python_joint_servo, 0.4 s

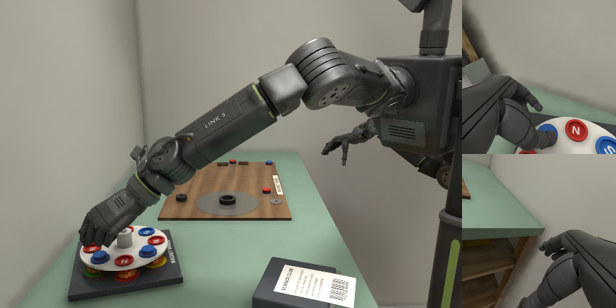R joints -10 12 -7 135 12 -71 23, 430 -146 13, 21 29 -93, 98 -5 20, 81, tips 13 -10 103, 18 89 104, 3 90 105, -11 90 102, -24 88 86. L joints 47 111 -91 73 69 -17 108, 240 829 92, 51 11 -85, 18 -98 -1, 21, tips 13 -16 105, 13 -62 106, 6 -37 62, -8 -34 55, -18 -33 50. Torso joints 714. Base. Camera -411 1044 430, 75 -61 -27, -63 -77 -1
right.servo_j([-0.175, 0.206, -0.117, 2.352, 0.206, -1.246, 0.400])
right.gripper.move(0.081)
right.move_thumb(0.013, -0.010, 0.103)
right.move_index(0.018, 0.089, 0.104)
right.move_middle(0.003, 0.090, 0.105)
right.move_ring(-0.011, 0.090, 0.102)
right.move_little(-0.024, 0.088, 0.086)
left.servo_j([0.819, 1.944, -1.588, 1.268, 1.201, -0.294, 1.886])
left.gripper.move(0.021)
left.move_thumb(0.013, -0.016, 0.105)
left.move_index(0.013, -0.062, 0.106)
left.move_middle(0.006, -0.037, 0.062)
left.move_ring(-0.008, -0.034, 0.055)
left.move_little(-0.018, -0.033, 0.050)
torso.move(0.714)
base.move(0.000, 0.000, 0.000)

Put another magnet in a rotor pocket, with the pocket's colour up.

left.servo_j([0.646, 1.891, -1.230, 1.224, 1.346, -0.764, 1.508])
left.move_thumb(0.013, -0.017, 0.105)
left.move_middle(0.006, -0.037, 0.061)
left.move_ring(-0.008, -0.034, 0.056)
left.move_little(-0.018, -0.033, 0.049)
